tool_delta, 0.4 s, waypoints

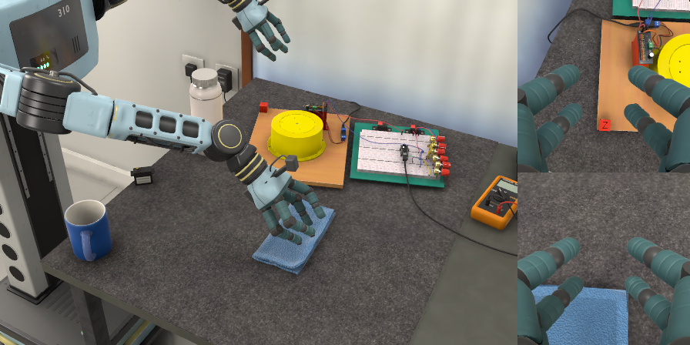R 89 775 868, 70 65 -31, -40 0 -92, 36, tips 19 -26 131, 19 26 131, -19 27 131, -19 -26 131. L 48 678 1417, 62 78 -9, -13 0 -99, 37, tips 19 26 131, 19 -27 131, -19 -27 131, -19 26 131. Camera 1627, 0 60 80, 100 0 0

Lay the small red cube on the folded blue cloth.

R521501483t500500500i500500500m500500500r500500500 L517500480500500500501t500500500i500500499m500500499r500500499
